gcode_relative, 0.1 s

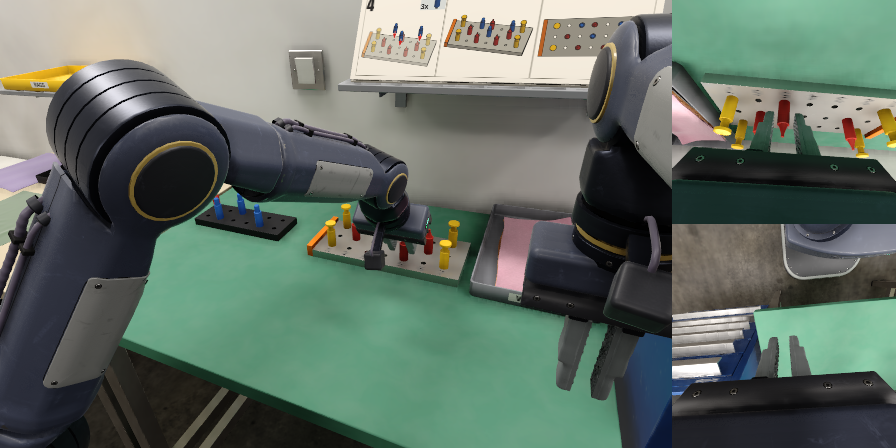R 285 -254 172, 0 0 -100, 0 100 0, 13. L 598 -9 53, 57 0 -82, 0 100 0, 24. Base. Camera 4 -190 451, 77 40 -49, 43 -90 -7

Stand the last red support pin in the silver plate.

T2 G91 G1 X-6.0 Y-0.1 Z8.3
